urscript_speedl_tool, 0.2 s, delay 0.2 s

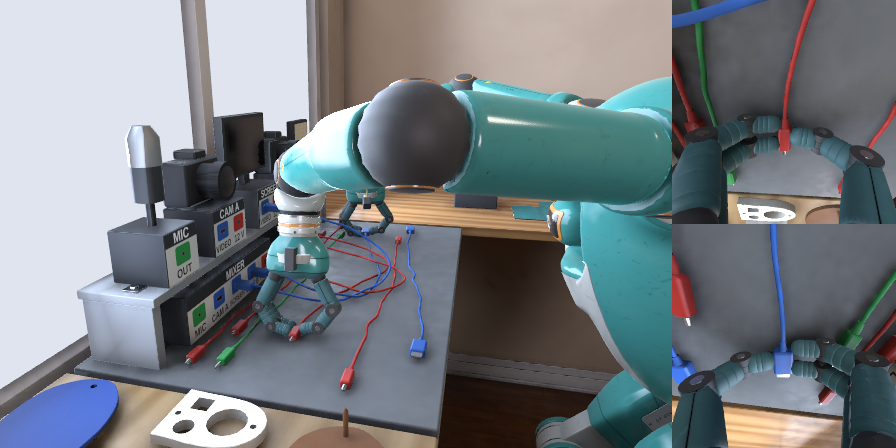R 67 345 1131, 0 98 19, -100 1 -3, 15, tips 0 -17 128, 12 15 130, -12 14 130. L -62 345 639, -4 98 -18, 97 0 -23, 8, tips 0 14 128, 12 -11 130, -12 -11 130. Base. Camera 346, 0 27 96, 100 1 0

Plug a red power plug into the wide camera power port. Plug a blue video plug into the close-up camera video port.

speedl(in_tool([-0.012, 0.003, -0.060, 0.00, 0.00, 0.00]), a=5) # right
rq_move(255) # right
set_thumb([0.000, 0.006, -0.002]) # right
set_index([0.000, -0.008, -0.003]) # right
set_middle([0.000, -0.009, -0.003]) # right
speedl(in_tool([-0.012, 0.001, -0.060, 0.00, 0.00, 0.00]), a=5) # left
rq_move(255) # left
set_thumb([0.000, -0.007, 0.000]) # left
set_index([0.000, 0.010, -0.007]) # left
set_middle([0.000, 0.000, 0.000]) # left
set_base([0.000, 0.000, 0.00])
